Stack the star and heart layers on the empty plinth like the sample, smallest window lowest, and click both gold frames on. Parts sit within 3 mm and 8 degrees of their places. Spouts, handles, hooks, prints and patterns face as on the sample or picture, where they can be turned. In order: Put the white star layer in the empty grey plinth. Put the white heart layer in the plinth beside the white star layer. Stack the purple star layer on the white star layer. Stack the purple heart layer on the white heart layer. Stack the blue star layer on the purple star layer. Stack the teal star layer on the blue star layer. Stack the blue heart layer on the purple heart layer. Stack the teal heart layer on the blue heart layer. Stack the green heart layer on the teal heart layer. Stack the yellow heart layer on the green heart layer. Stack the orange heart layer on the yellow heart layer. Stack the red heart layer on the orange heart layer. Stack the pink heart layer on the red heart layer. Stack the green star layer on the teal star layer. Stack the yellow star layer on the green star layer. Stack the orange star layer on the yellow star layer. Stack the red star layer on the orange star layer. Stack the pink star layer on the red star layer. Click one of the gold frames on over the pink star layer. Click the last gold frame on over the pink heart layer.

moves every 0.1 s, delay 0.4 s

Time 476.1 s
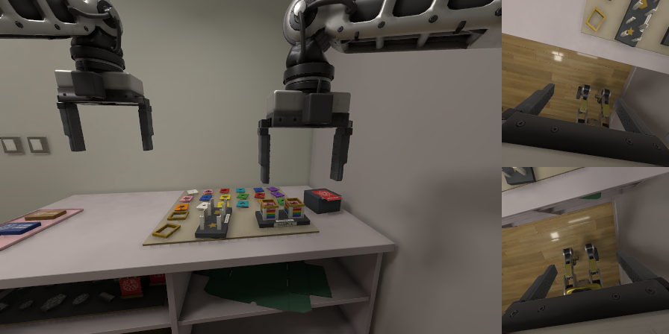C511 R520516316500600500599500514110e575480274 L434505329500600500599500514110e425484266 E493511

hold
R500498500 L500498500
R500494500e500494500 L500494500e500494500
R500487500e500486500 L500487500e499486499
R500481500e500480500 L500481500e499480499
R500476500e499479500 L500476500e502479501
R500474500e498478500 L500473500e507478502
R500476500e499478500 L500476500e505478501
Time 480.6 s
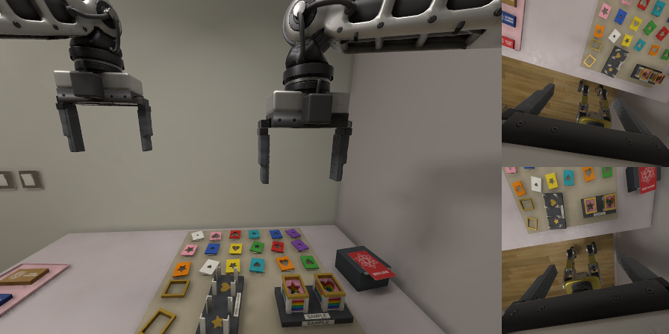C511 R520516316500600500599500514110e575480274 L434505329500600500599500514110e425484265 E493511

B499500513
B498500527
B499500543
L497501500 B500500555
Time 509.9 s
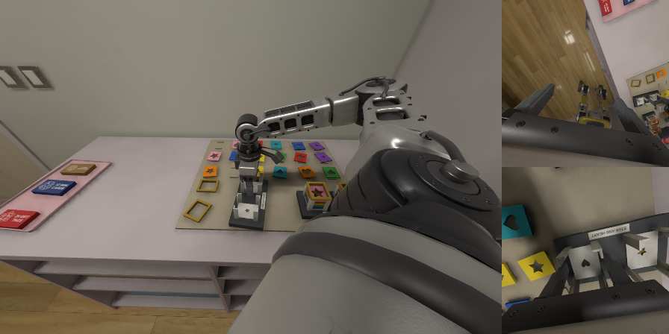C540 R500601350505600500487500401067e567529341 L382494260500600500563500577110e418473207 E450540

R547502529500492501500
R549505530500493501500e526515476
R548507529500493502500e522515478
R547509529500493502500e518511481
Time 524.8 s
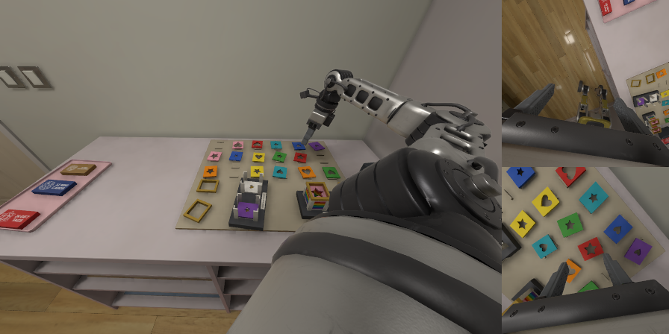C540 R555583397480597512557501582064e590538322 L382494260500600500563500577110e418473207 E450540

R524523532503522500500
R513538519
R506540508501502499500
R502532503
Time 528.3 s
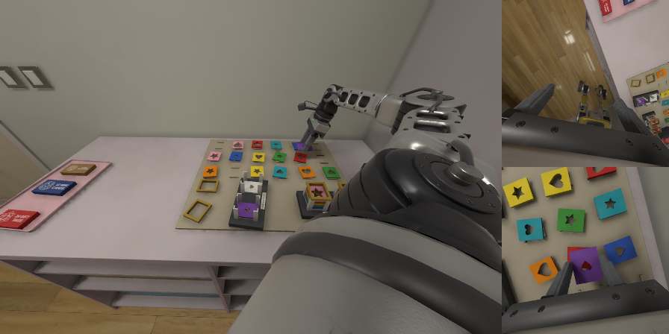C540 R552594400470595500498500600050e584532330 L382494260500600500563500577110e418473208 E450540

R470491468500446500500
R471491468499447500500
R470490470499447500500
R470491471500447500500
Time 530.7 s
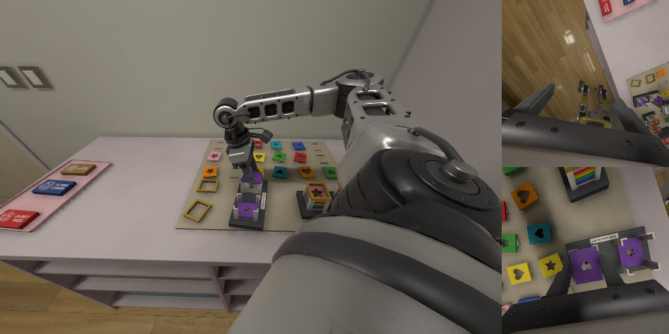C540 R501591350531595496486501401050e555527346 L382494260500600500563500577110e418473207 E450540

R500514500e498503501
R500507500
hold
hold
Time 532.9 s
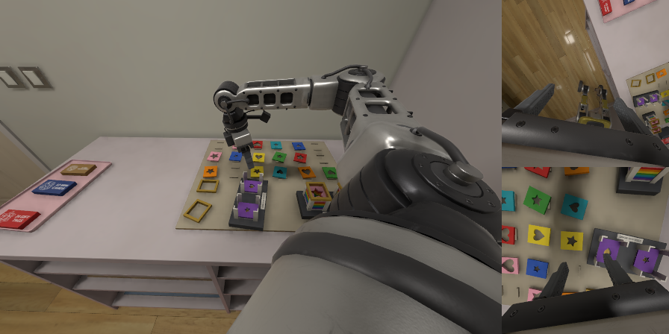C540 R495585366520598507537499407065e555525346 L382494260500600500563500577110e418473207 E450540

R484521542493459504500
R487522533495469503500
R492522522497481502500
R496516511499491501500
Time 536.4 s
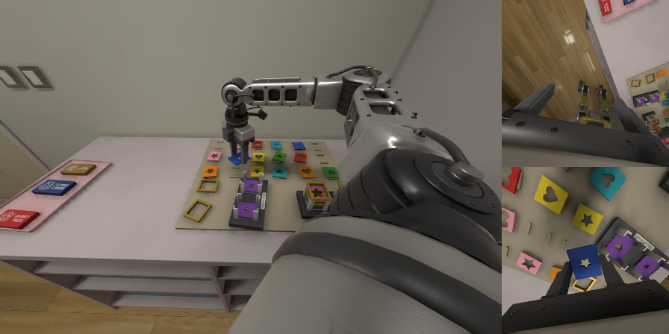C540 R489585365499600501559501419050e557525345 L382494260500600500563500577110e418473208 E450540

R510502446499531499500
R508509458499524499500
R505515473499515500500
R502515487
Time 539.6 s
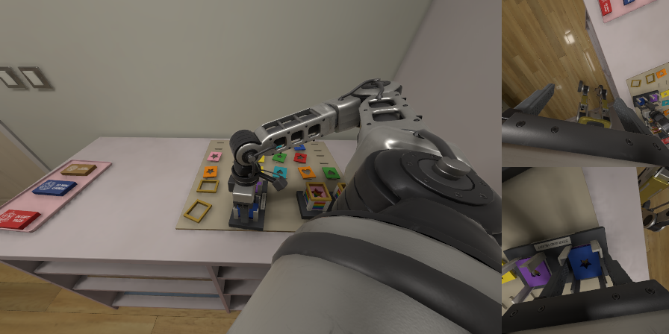C540 R496602325500600500486500401065e565530342 L382495260500600500563500577110e418473207 E450540

R512476535500480498500
R516492546500476498500
R519501552500474498500
R519502553501473497500
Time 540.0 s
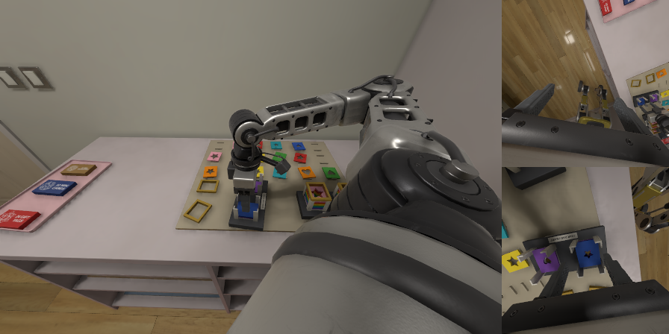C540 R497589328500600500493500400065e567529341 L382495260500600500563500577110e418473207 E450540

R519502552501473497500
R518503552501473498500
R518504553502473498500
R518506553502473498500
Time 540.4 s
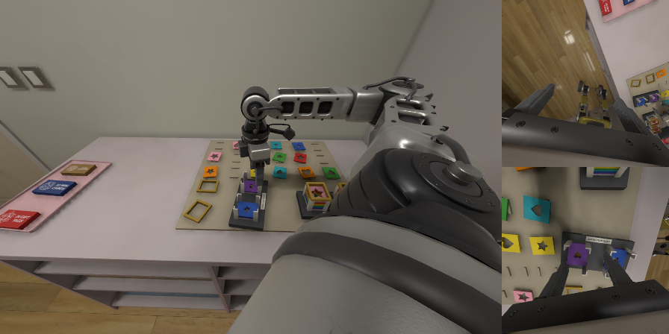C540 R504585348503600500527499404065e573529338 L382495260500600500563500577110e418473207 E450540

R518508552502473498500
R517510552503474498500
R516511552503473499500
R517511552503473499500e486497508 Le500501500
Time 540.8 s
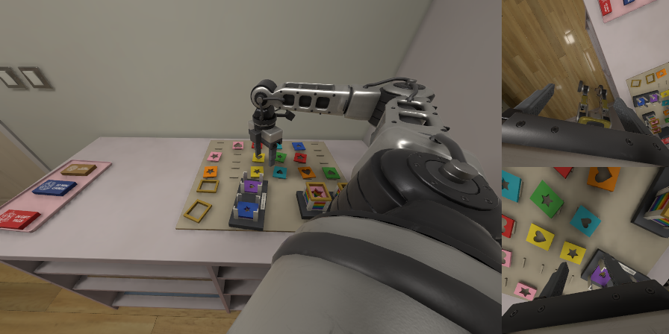C540 R511587370506600504562499421065e574529337 L382495260500600500563500577110e418473207 E450540

R516511552503473499500
R516510553504473499500
R516512552503473499500
R515513549503475500500
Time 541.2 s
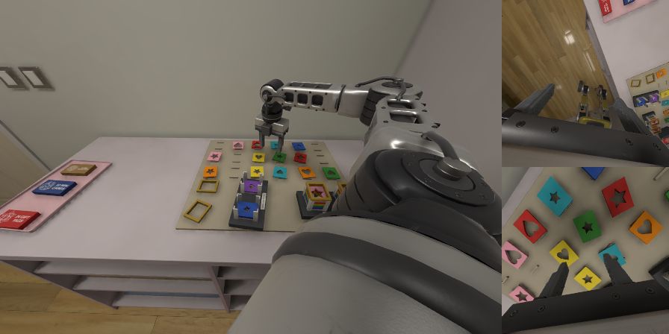C540 R519591392505600508587500450065e571530339 L382495260500600500563500577110e418473207 E450540

R510516538503481500500
R506517524502489500500
R502512511501495500500
R500505504
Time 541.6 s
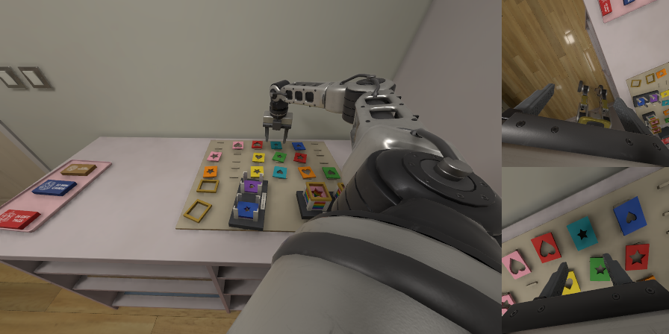C540 R526595414502599513599500486065e561529344 L382495260500600500563500577110e418473207 E450540

R499501501
hold
hold
hold
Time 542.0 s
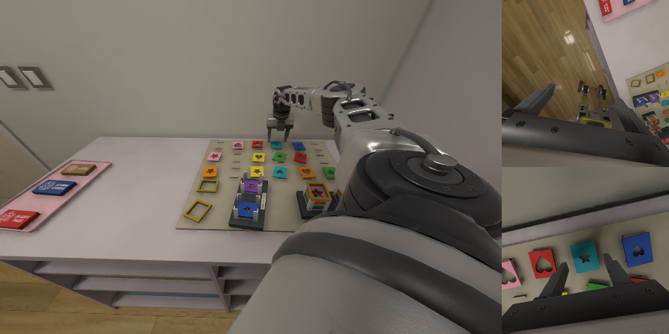C540 R529601423500599515600500501065e551533347 L382495260500600500563500577110e418473207 E450540

R500506500
R500512500
R499514501500501500500
R499512501
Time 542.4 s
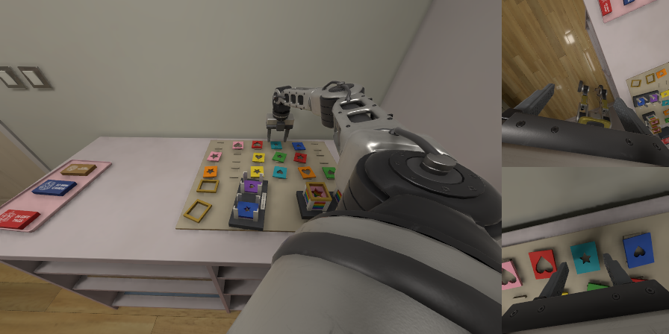C540 R528601423500599515600500501065e551533347 L382495260500600500563500577110e418473207 E450540

R499508500
hold
hold
R500500500500500500482
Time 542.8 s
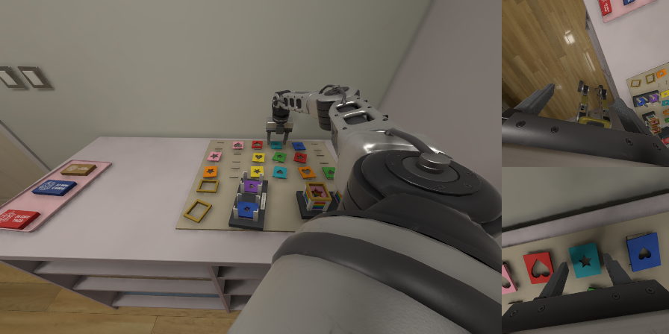C540 R528606423500599515600500500065e549534347 L382495260500600500563500577110e418473207 E450540

hold
hold
hold
hold
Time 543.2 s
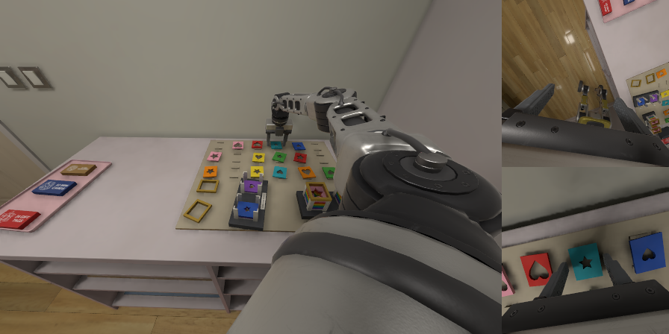C540 R528607423500599515600500500065e548535347 L382495260500600500563500577110e418473207 E450540

hold
R497487493500496500500
R494476484500492500500
R491475471501487500500
R487481461500483500500
R484484455499480500500
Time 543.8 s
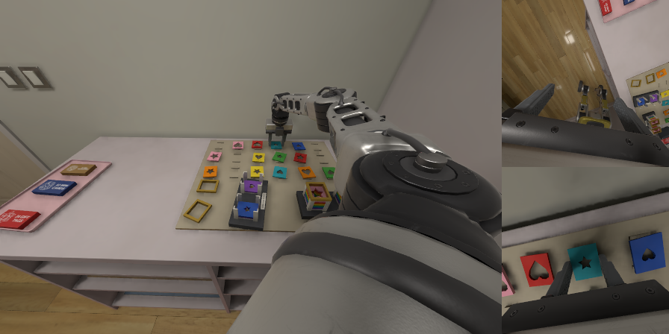C540 R528607423500599515600500500050e548535347 L382495260500600500563500577110e418473207 E450540

R483485451499479500500
R483485448499478500500
R482484448499477500500
R482484449499477500500
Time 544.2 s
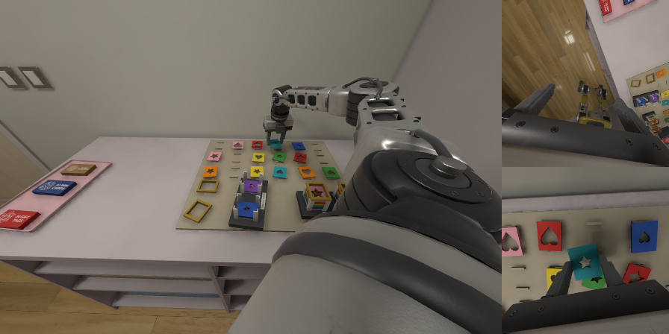C540 R524597410497599516598500521050e563530343 L382495260500600500563500577110e418473207 E450540

R482484449499477500500
R482487447499478500500
R481490446499477500500
R481494446499477500500e506504494
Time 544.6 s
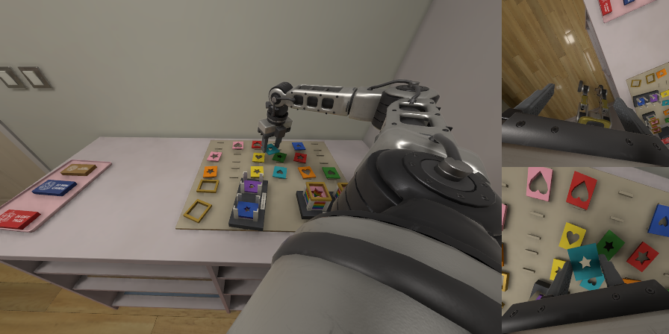C540 R517590388492599514586500551050e576530336 L382495260500600500563500577110e418473207 E450540

R482497446499477500500e503504496
R482499446499478500500e500502499
R482500446499478500500
R481501446499477500500
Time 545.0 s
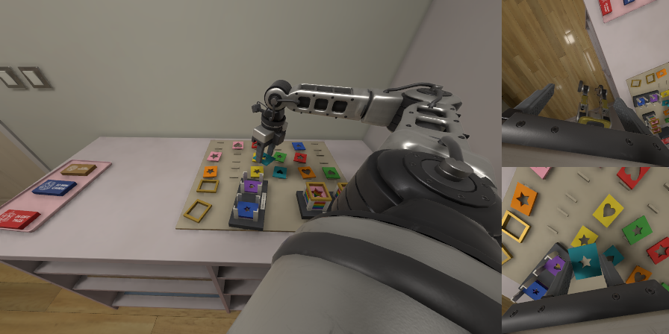C540 R509585366488599511565499576050e582531332 L382494260500600500563500577110e418473207 E450540

R482501446499477500500
R486506456499482500500
R490514469499489500500
R494515484499494500500
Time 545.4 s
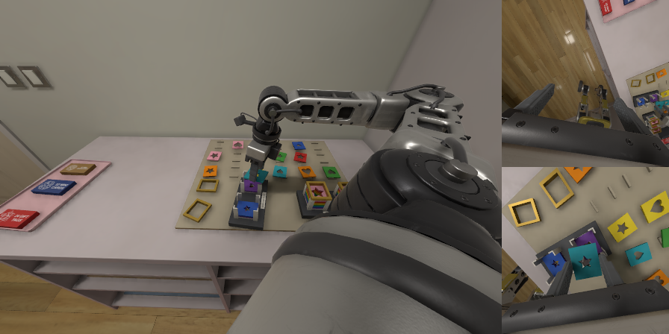C540 R502584343486599506537499593050e582531331 L382494260500600500563500577110e418473208 E450540

R498510494
R500505500
hold
hold
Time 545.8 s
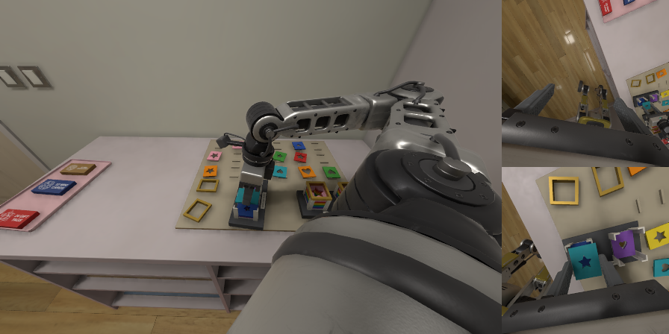C540 R497588326485599502515500599050e577530335 L382494260500600500563500577110e418473208 E450540

hold
R499501500500500505500
R499501500500500509500
R500501500500500507500
R500501500500500503500
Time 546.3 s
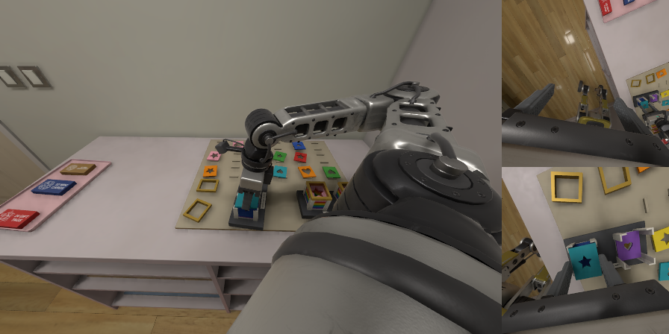C540 R497590326485599502514500599050e576530336 L382494260500600500563500577110e418473208 E450540

R500503500
R500505500
R500509500
R500514500
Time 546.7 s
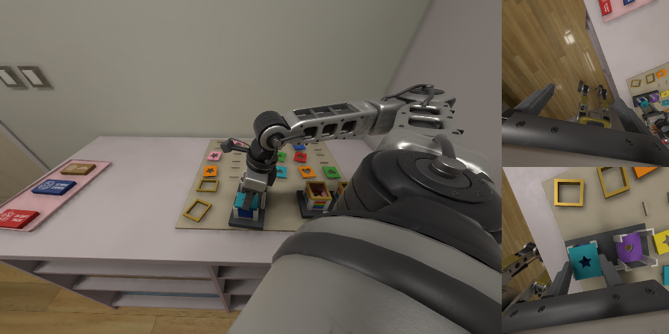C540 R496590326477597502514501599050e581531332 L382494260500600500563500577110e418473208 E450540

R500516500
R500515500
R500510500
R500506500
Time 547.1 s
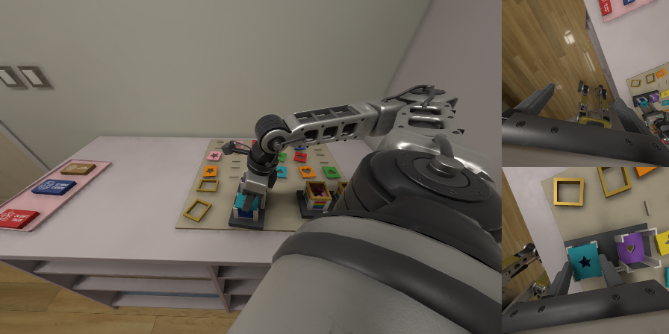C540 R496592326476597502514501599050e581531332 L382494260500600500563500577110e418473208 E450540

hold
hold
hold
R500501500500500500515
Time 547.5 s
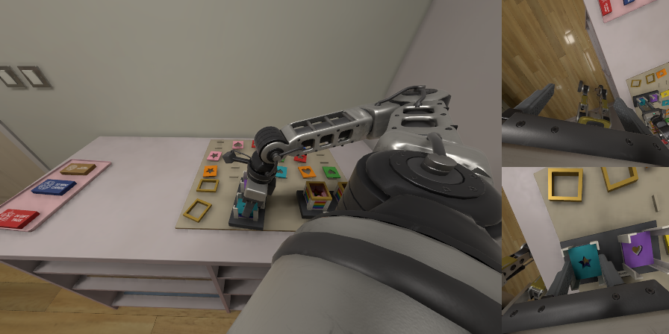C540 R496598326476597502514502599050e580531333 L382494260500600500563500577110e418473208 E450540

hold
hold
hold
hold
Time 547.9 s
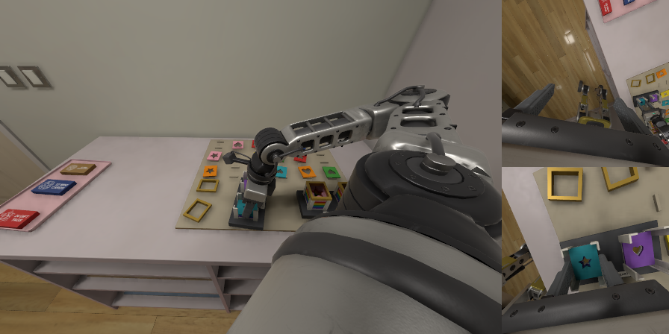C540 R496598326476597502514501599050e580531333 L382494260500600500563500577110e418473208 E450540

hold
R500486500
R501471502500501500500
R506464511500506501500
R513467521500511501500
R520480534500515501500
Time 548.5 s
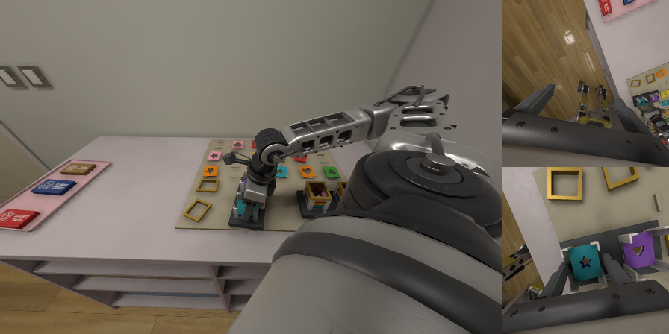C540 R496599326476597502514501599065e580531333 L382494260500600500563500577110e418473208 E450540

R525494542501517501500e519505478
R528501546501518501500
R528502547501519501500
R528502547501519501500
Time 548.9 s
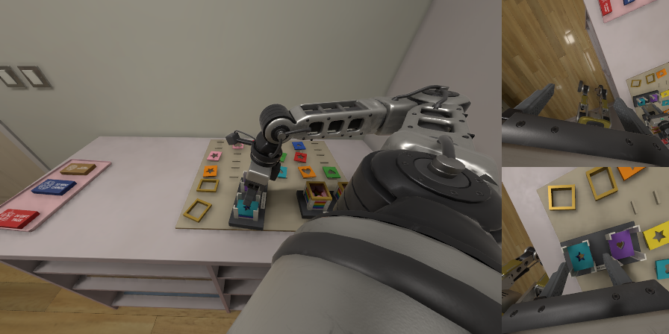C540 R499586330475597504522501598065e585531329 L382494260500600500563500577110e418473208 E450540

R529503547502519501500
R529504546502518501500e503504494
R528505546502518501500
R528507546502519501500
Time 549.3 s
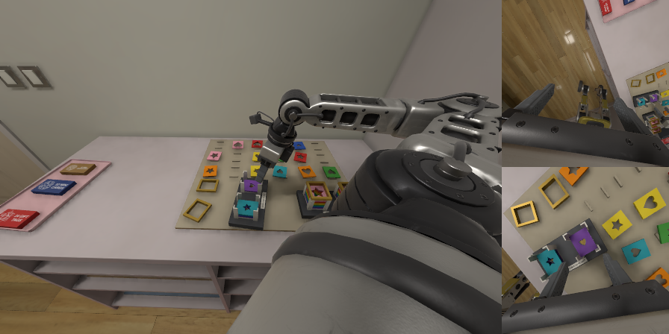C540 R510584349476596511546502589065e592532321 L382494260500600500563500577110e418473208 E450540

R528508546502519500500
R528508546502518500500
R528509545502518501500
R529509545502519501500e491501511
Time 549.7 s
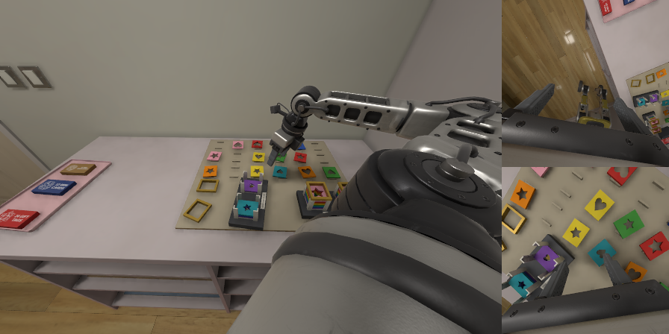C540 R522586369478596519568501573065e594533318 L382494260500600500563500577110e418473208 E450540

R528509545502519500500e488502514
R528509546502519500500
R528508546502518500500
R528509545502518500500
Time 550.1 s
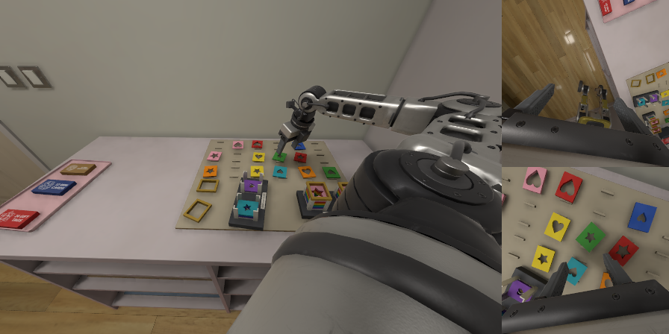C540 R534590389483595527586501552065e592532321 L382494260500600500563500577110e418473208 E450540

R526511542502517500500
R520514532502513500500
R512515520502507500500
R505511509
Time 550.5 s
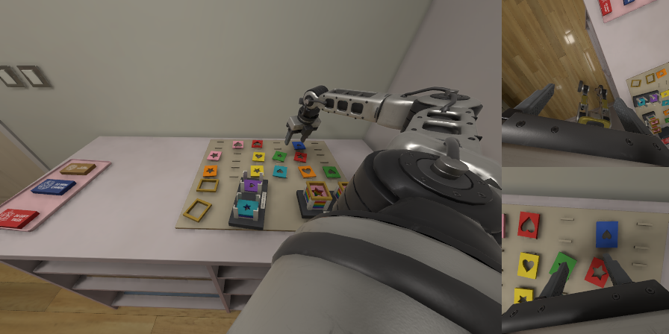C540 R546593408491594532597500526065e586531328 L382494260500600500563500577110e418473208 E450540

R501505503
hold
hold
hold
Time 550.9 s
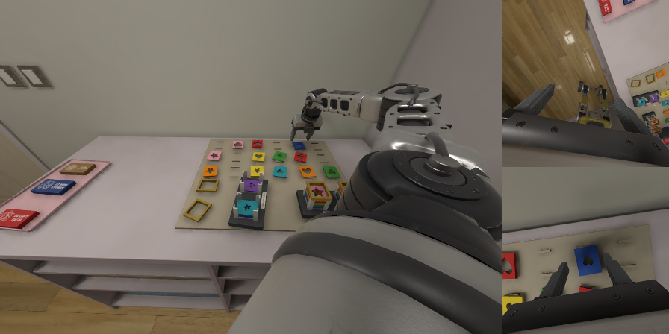C540 R555598422497593535600500507065e577531335 L382494260500600500563500577110e418473208 E450540

R499506499
R500512500500501500500
R500514500
R500512500
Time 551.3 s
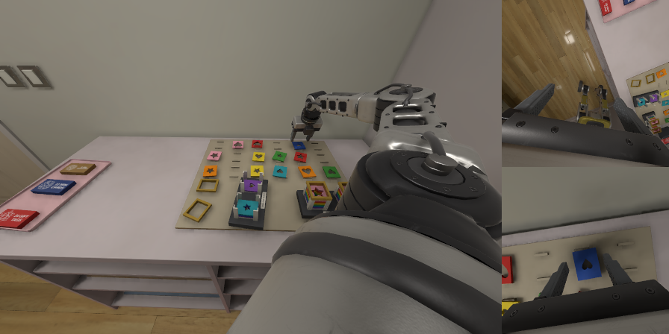C540 R555600423497593536600500507065e576531336 L382494260500600500563500577110e418473208 E450540

R499508500
hold
hold
R501500500500500500483
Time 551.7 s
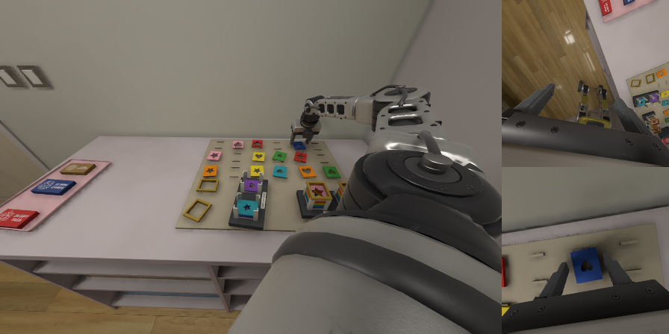C540 R555604423498593536600500506065e575532336 L382494260500600500563500577110e418473208 E450540

hold
hold
hold
hold
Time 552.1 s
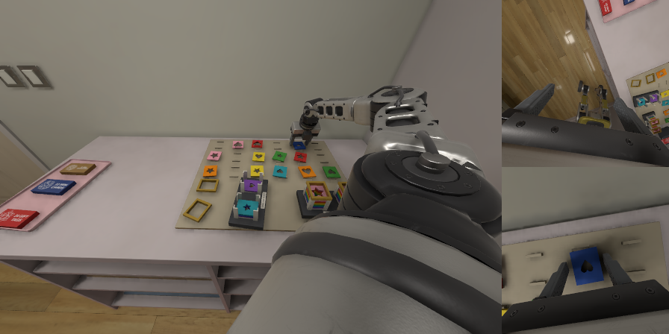C540 R555606423498593536600500506065e574532337 L382494260500600500563500577110e418473208 E450540

R500500500500500500497
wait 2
R495488494500505500500
R488477486500511500500
R480476474500520500500
R473482464499527499500
R469485459500531499500
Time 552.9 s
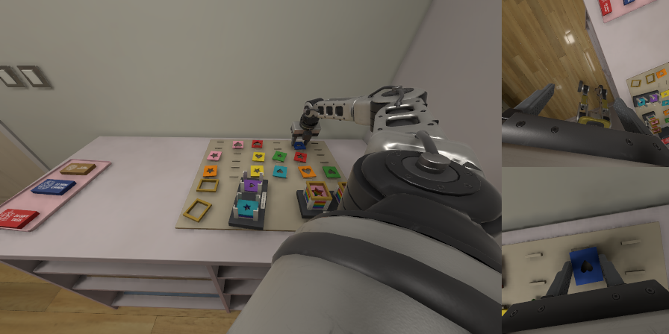C540 R555605423498593536600500506050e574532337 L382494260500600500563500577110e418473208 E450540

R469486457501532500500
R469486456500532500500
R468487456499532500500
R467487456499532500500
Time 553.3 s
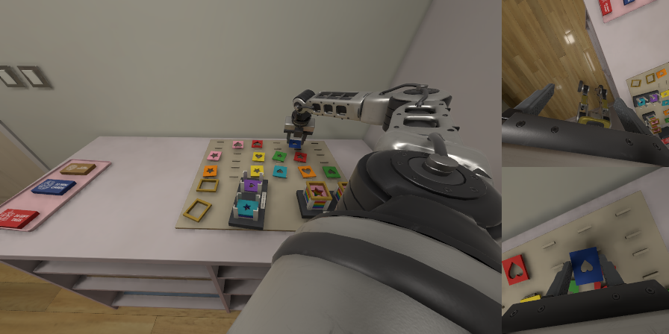C540 R545596410509593535597500475050e580531333 L382494260500600500563500577110e418473208 E450540

R466487455500532500500
R466487454499531500500e478496515
R466488454499531500500e475493515 Le502498500
R465491454499532500500
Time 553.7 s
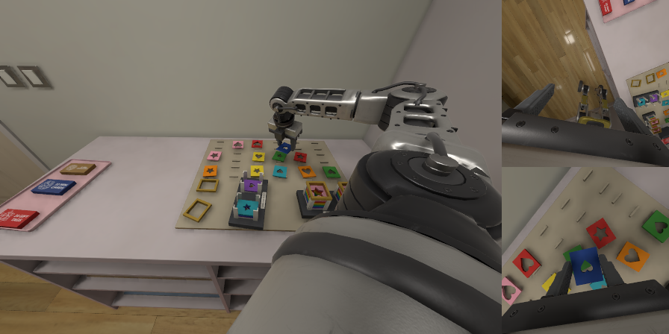C540 R533590392524593528575500434050e578530334 L382494260500600500563500577110e418473208 E450540

R465494454500532500500
R465497453499532500500
R467501455499530500500
R474509465499523501500
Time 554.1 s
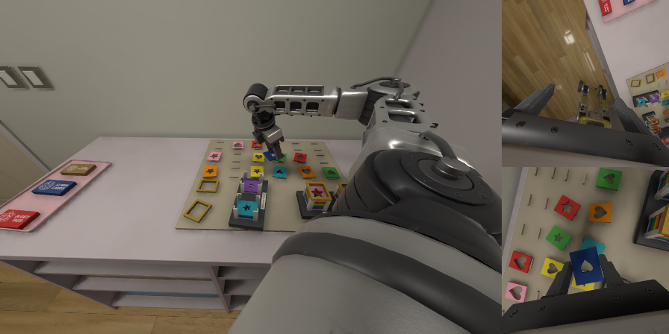C540 R519585373534593515538501408050e570529340 L382494260500600500563500577110e419473208 E450540

R482515477500515501500
R491514489500507500500
R497509497
R500504500
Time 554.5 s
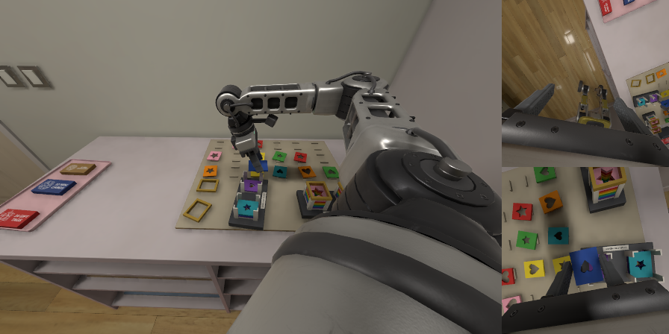C540 R505584354536593499495500400050e558528345 L382494260500600500563500577110e419473208 E450540

hold
hold
hold
R500502500
